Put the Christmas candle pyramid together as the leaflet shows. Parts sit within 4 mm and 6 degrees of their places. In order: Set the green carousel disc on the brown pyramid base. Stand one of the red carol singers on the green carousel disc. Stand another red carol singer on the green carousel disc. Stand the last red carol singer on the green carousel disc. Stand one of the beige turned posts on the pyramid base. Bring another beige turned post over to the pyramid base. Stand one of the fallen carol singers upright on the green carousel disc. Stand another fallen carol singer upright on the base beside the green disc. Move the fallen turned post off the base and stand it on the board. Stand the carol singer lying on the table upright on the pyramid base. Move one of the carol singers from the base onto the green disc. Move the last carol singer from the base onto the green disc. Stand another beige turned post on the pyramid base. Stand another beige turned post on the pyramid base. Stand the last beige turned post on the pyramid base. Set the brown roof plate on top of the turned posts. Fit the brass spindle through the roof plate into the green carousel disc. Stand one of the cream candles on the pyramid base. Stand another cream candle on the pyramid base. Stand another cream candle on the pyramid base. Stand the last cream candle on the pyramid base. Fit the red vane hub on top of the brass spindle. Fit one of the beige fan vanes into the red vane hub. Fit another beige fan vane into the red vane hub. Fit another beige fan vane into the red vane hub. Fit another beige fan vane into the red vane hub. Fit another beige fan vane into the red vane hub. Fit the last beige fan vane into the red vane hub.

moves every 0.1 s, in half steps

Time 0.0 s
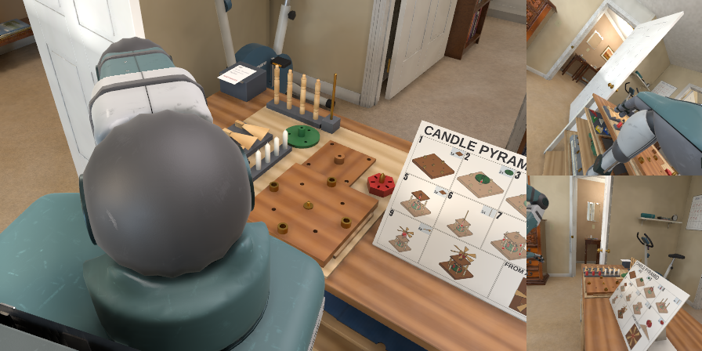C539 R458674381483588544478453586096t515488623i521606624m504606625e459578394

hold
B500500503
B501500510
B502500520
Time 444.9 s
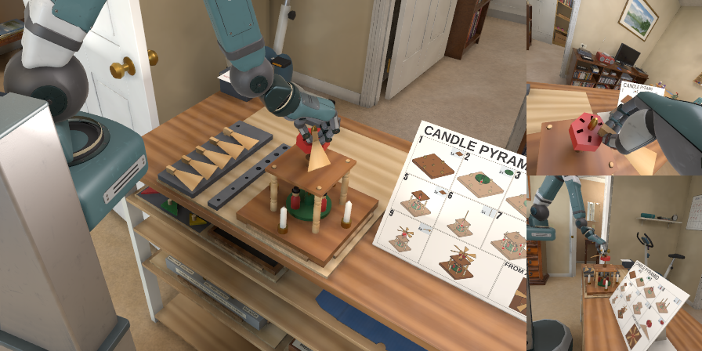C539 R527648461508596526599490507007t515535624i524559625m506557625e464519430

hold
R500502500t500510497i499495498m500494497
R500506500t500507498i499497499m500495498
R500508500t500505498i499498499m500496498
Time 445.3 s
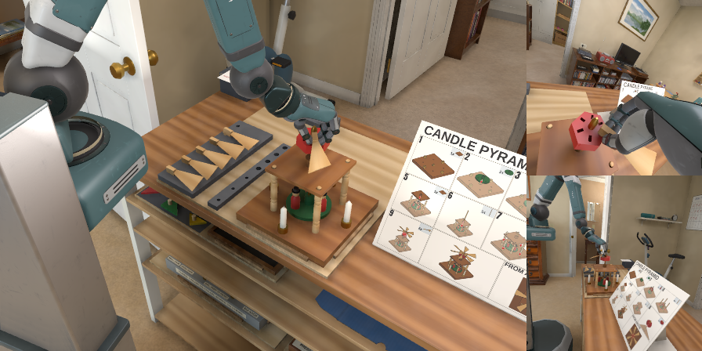C539 R527649461508596526599490507008t515535624i523558625m506557625e465519430

R500508500499498499500t500504499m500497499
R504504504487486496500t500504499i500499500
R509502505474472495500t500503499m500498499
R512500508466462493500
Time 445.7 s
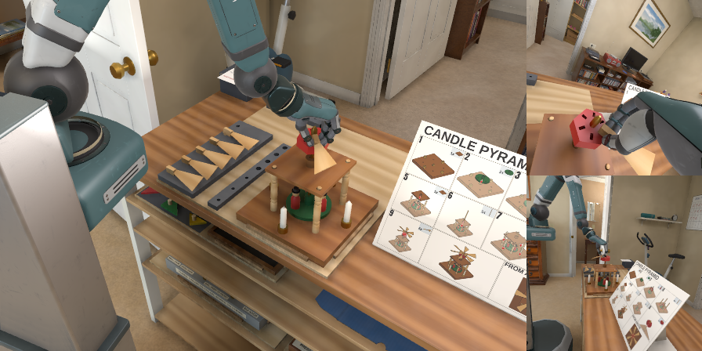C539 R528650461508598516597489521009t515534624i523559625m506557625e466520431

R513500510461454488500m500498499
R513500512460450484500i500500499
R512500514458448480500t500503500
R510500515460446476500
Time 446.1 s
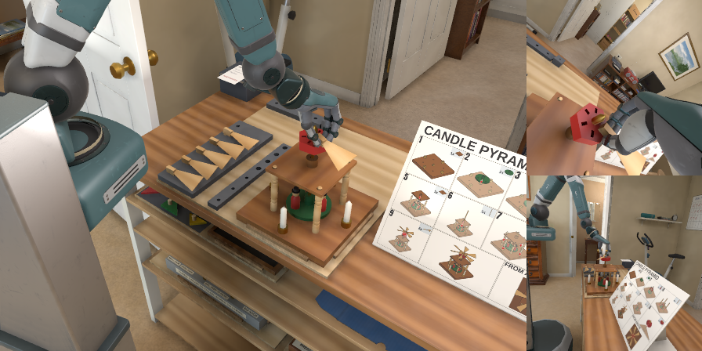C539 R531650462519598491581489557009t515534624i523559624m507557625e466521432

R508500515461446469500
R505502515464450466500m500499499
R500502514466452463500
R500502511471458461500
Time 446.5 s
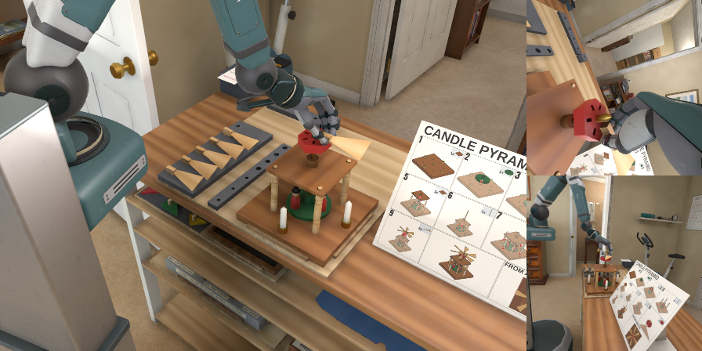C539 R533649465548585479553491584010t515534625i523560624m507558625e467522435

R499504510476466461500m500498499
R499504507485480475500i500500501
R500502503494492489500
hold
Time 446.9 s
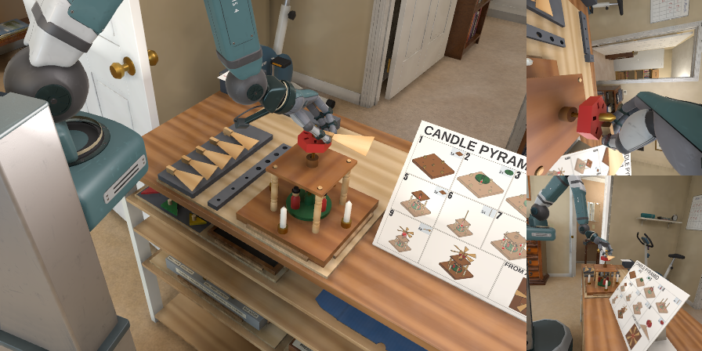C539 R534650466563575479541491591010t515534625i523560625m507558625e469525438

hold
R500500500500500500500
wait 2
Rt500501500m500499500
Rt500499500m500499500
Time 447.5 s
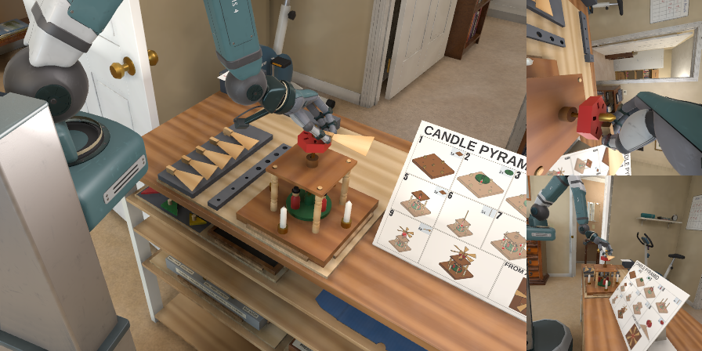C539 R534650466563575479541491591010t515534625i523560625m507558625e470525438

Rt500498500i500502500m500502500
Rt500496500i500505500m500504500
Ri500504500
Ri500502500m500504500
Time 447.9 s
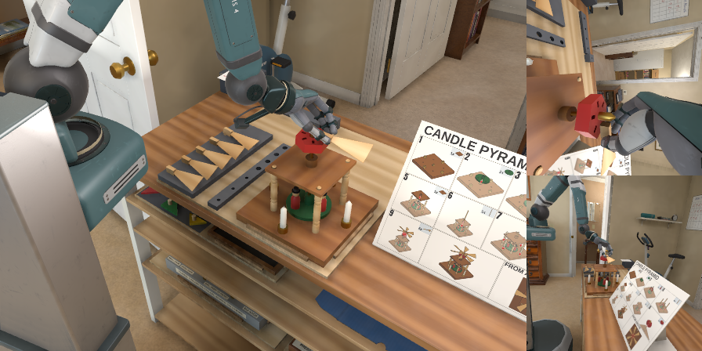C539 R534650466563575479541491591017t515530625i523563625m507561625e470525438

hold
hold
R500498500
R500496500t500500499m499500500
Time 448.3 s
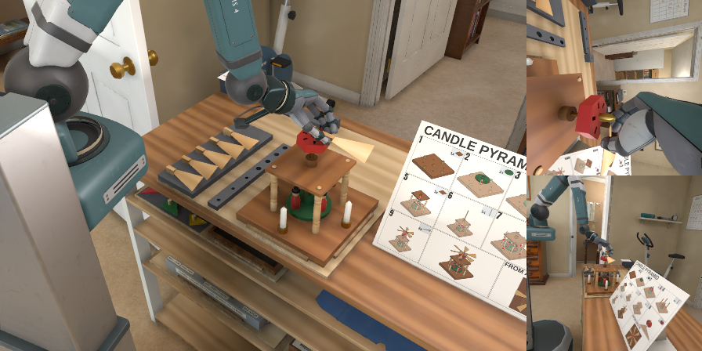C539 R534650466563575479541491591019t515530625i523564625m507563625e470525438

R500496500
R500496500
hold
hold
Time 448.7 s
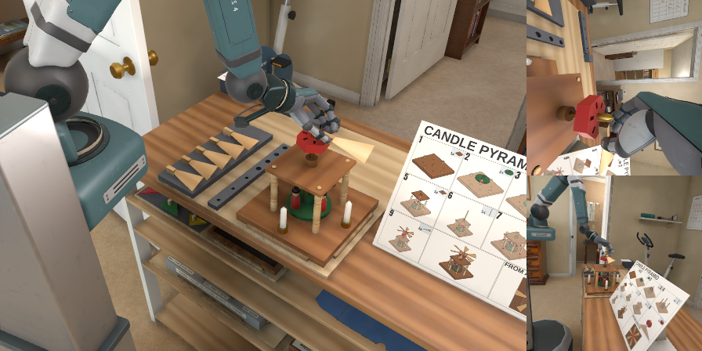C539 R534649466563575479541491591019t515530624i523564625m506564625e469525438

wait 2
R500490500t500498500i500502500m500502500
R500480500
R497470500
R497464503
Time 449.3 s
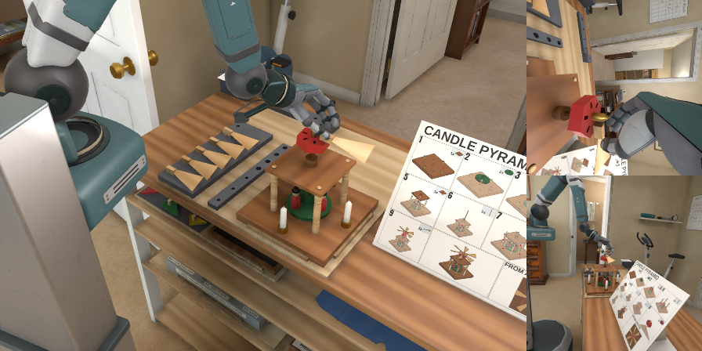C539 R534645466563575479541491591022t515528624i523565625m506565625e466522436

R489458517504498504500
R476458535507498510500
R458474559512498517500
R444496579518498522500
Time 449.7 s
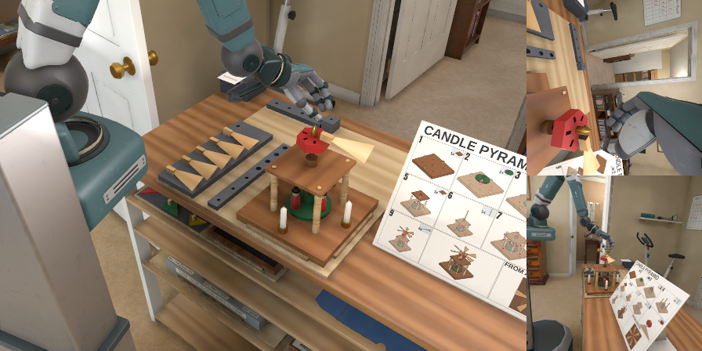C539 R529638472558580483540489591023t515528624i523566625m506565625e458517435

R439518591519498523500
R439530594518498525500
R439540591518500525500
R439546588518502525500
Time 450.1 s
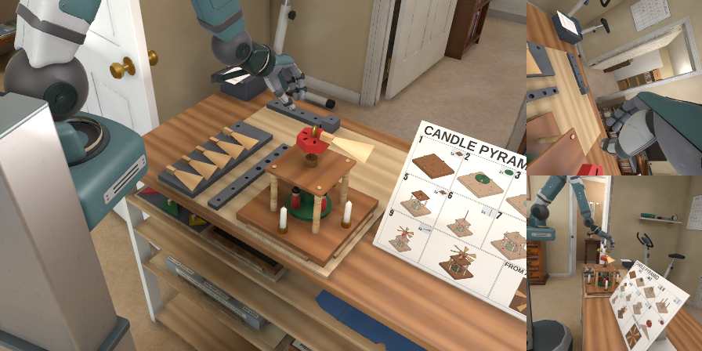C539 R516644491544590495542485590023t515528624i523566625m506565625e456519443

R440554587516502526500
R442560585515504525500
R443562581515504525500
R444564579513506524500
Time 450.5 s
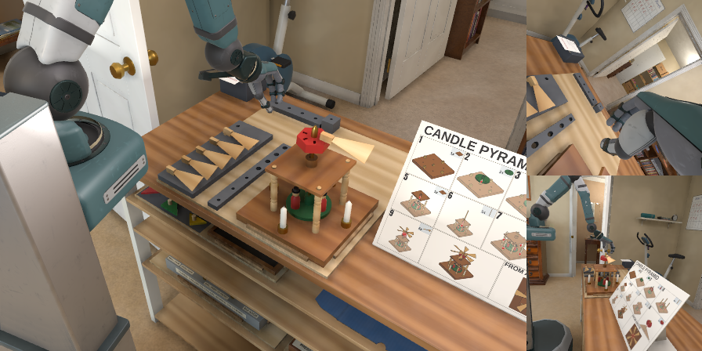C539 R504656508527596504547484587023t515528624i523566625m506565625e458527455

R444566579512506525500
R444568579512506525500
R444568579512508525500
R446568578511508524500
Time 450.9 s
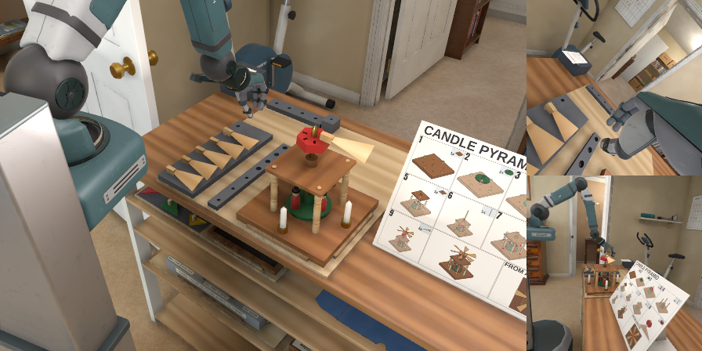C539 R493670524510599511554486583023t515528624i523566625m506565625e459538469

R446568575509508525500
R446568575508510524500
R448572572508510524500
R451574569508510521500
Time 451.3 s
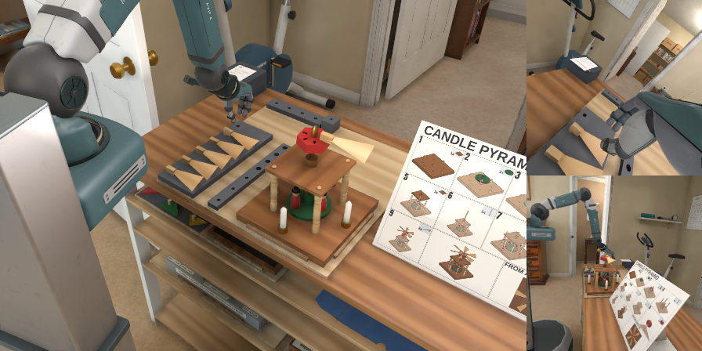C539 R482684540494599516562491578023t515528624i523566625m506565625e456552480

R459572555505510518500
R470564540505508513500
R485552522503504506500
R495542509
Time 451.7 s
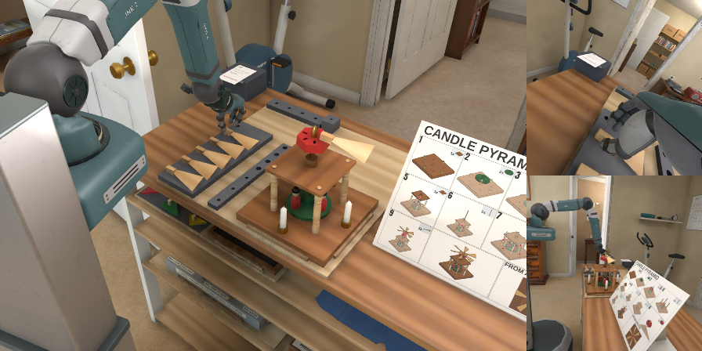C539 R475698549485597519566496575023t515528624i523566625m506565625e454566487

R500530500500500500500
R501520499
R501510499
R500504500
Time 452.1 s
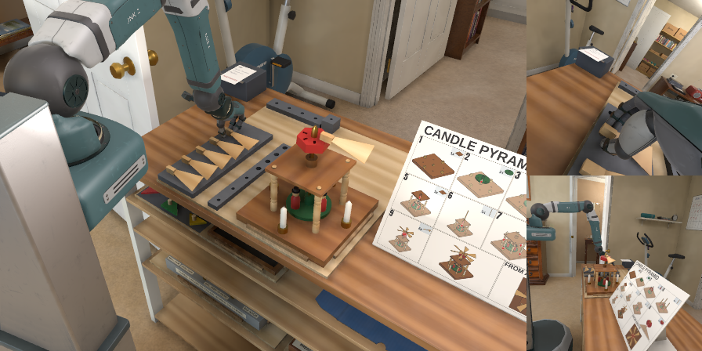C539 R475703549485597519566496575023t515528624i523566625m506565625e455570488

hold
hold
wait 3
R501500501501502501500t501505500i500495500m500495500
R504500501
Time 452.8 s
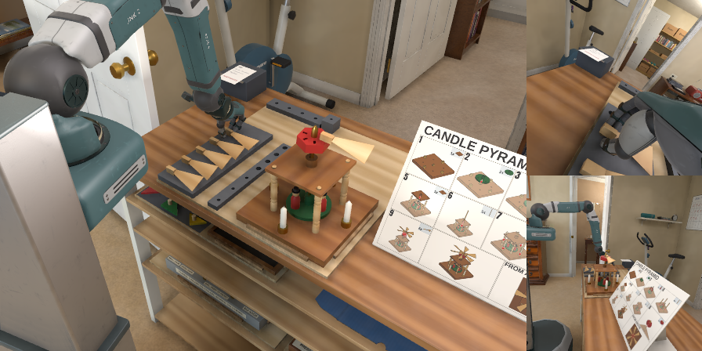C539 R475703549484597520567496574021t515529624i523565625m506565625e455571489

R504500501501502501500i500495500m500495500
Rt500503500i500495500m500495500
Rt500503500i500495500m500495500
Ri500495500m500494500
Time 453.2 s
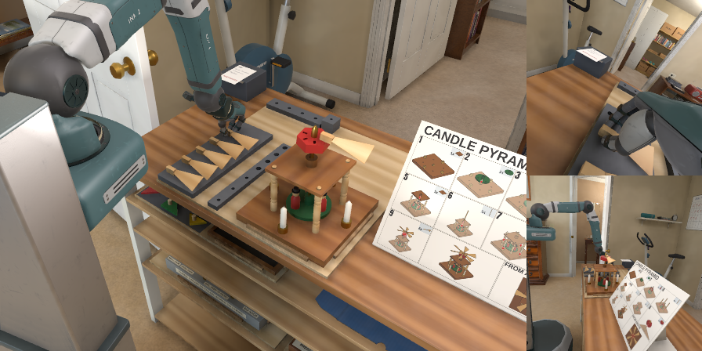C539 R476703549484597520568496574010t515533624i524558626m506558626e455571488

R500500500t500499500i500498500m500499500
Rt500506498i500498499m500498498
Rt501513496i499496498m500496497
Rt502517494i499494497m500493496
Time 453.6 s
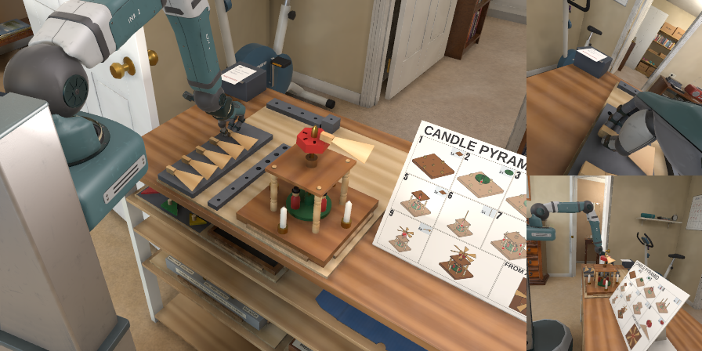C539 R475703549484597520567496574008t515533624i524557625m506557625e455571488

Rt502515495
Ri499493497
Rt501514496
hold
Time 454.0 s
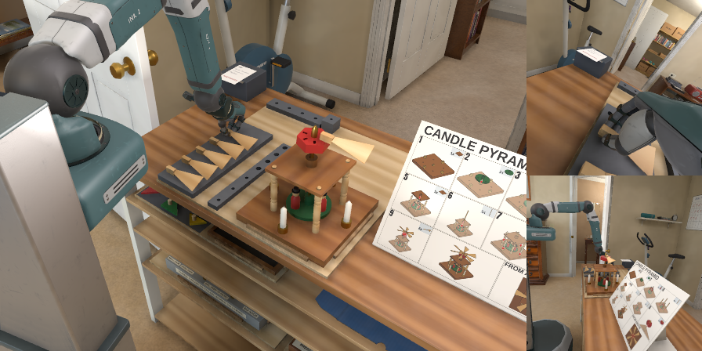C539 R475703549484597520567496574007t516534624i524557625m507557625e455571488

Ri498493498
hold
hold
R500488500
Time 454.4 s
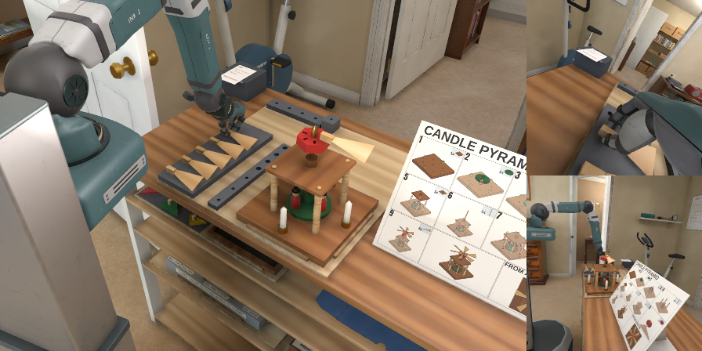C539 R476703549484597520567496574007t516534624i523557625m507557625e455571488

R500474500
R500458500
R501448496
R514436480500504500500
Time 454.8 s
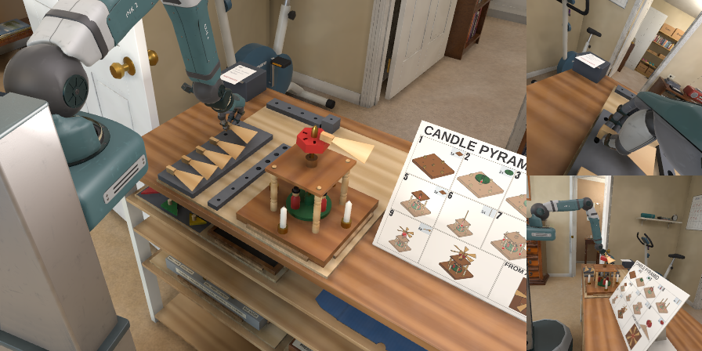C539 R476695549484597520568495574007t516534624i523557625m507557625e454564487

R524426460500510500500
R536424438501514501500
R544428424501518501500
R548434417501520501500
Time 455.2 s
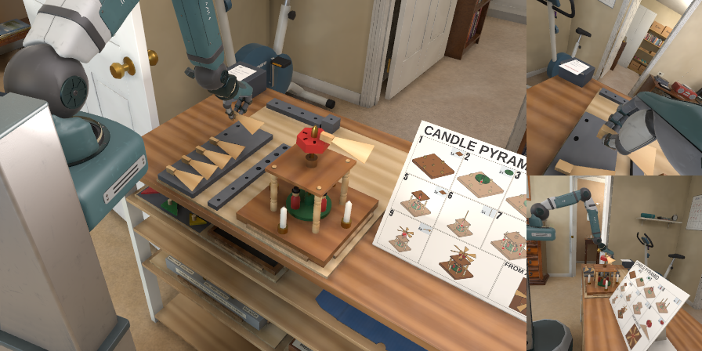C539 R482680538486596523574495567007t516534624i523557625m507557625e457549478

R548436414500520503500
R548438411500520503500
R550436409501522501500
R551436411501522501500
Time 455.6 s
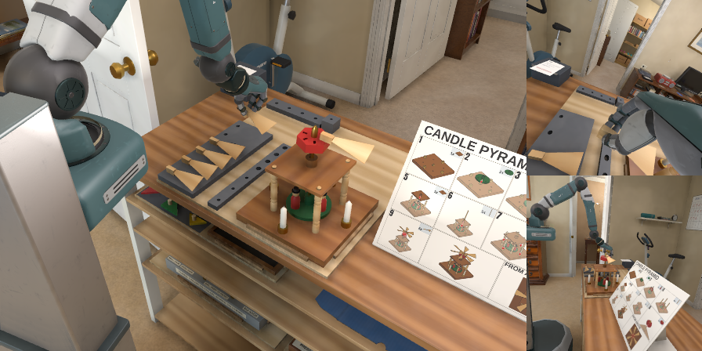C539 R492667520488596526583495555007t516534624i523557625m507557625e459535465

R550436412501522501500
R548436411501524501500
R548438408501524501500
R550438407500524500500
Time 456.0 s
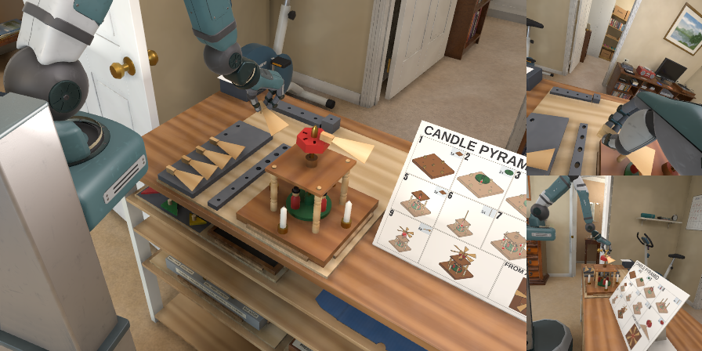C539 R501654502492595529591495540007t516535624i523557625m507557625e458523450

R551440408500526500500
R554444408501528501500
R558448406501528501500
R562452405500530500500
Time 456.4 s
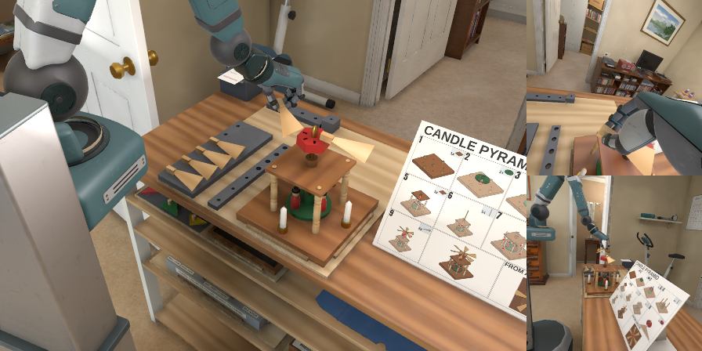C539 R512642484497595531597495522007t516535624i523557625m507557625e454515436

R562458405500530500500
R564472406501530499500
R561490412501528499500
R548522432500520500500
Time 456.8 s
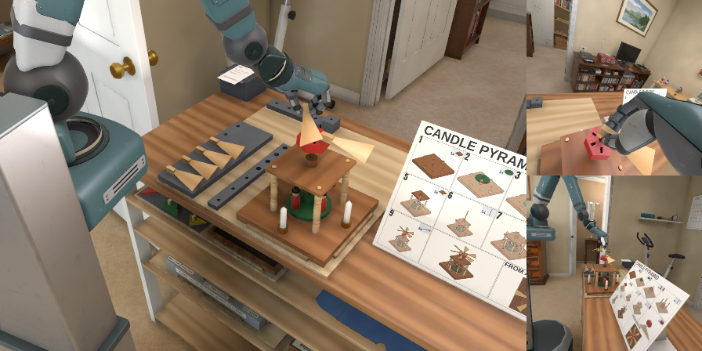C539 R524636466504594533600495502007t516535624i523557625m507557625e453512427

R531548455500512500500
R515548478
R507532490t501515495m499494498
R501514496
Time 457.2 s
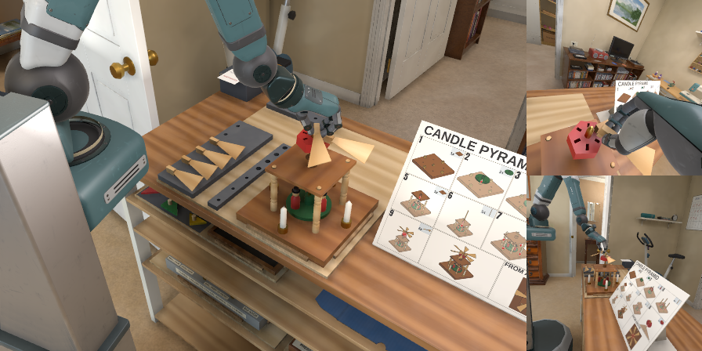C539 R528644461506594532600495497007t515535624i523557625m507557625e461517428

R500506497500500500500
hold
hold
hold
R500500500
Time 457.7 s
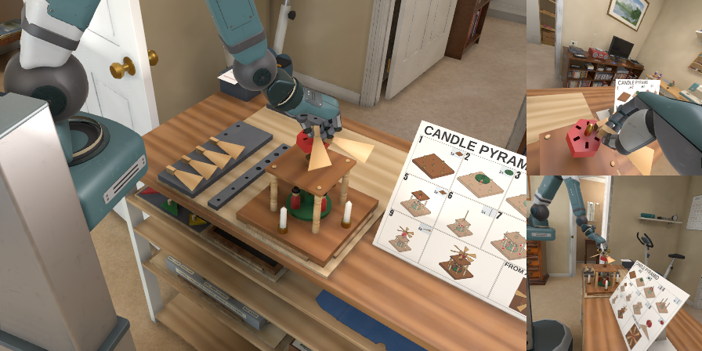C539 R528645460506594532600495496007t515535624i523557625m506557625e462517428

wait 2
R500506500497498500500
R500512500496496502500
R501516501496496502500
R500514503
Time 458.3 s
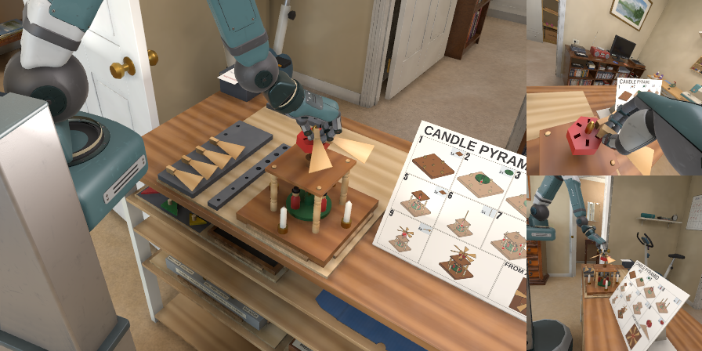C539 R528647460504595530600496499007t515535624i523557625m506557625e463518429

R499510501
hold
R499502499
hold
hold
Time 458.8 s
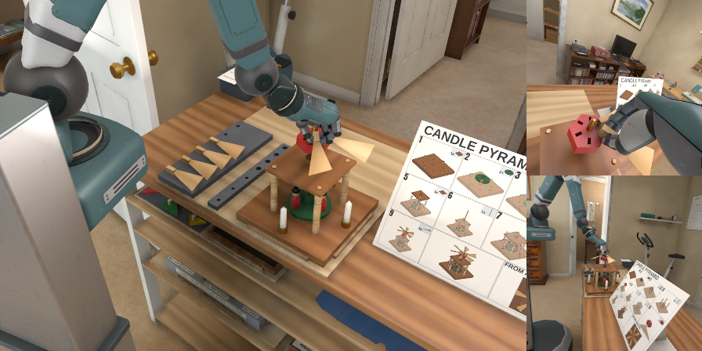C539 R528648460504595530600496499007t515535624i523557625m506557625e465519429

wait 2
R503498500497496500500
R504498501494494497500
R504498504491490497500
R504498504491488497500
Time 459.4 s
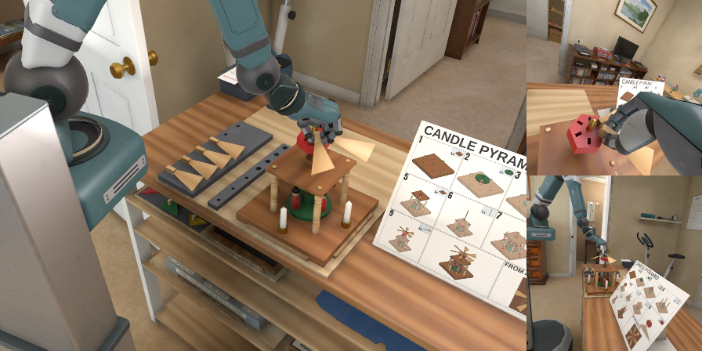C539 R528648460504596527600495503007t515535624i523557625m506557625e464519430

R504498504490488496500
R503498503490488496500
R502498504491490497500
R502498504493492499500
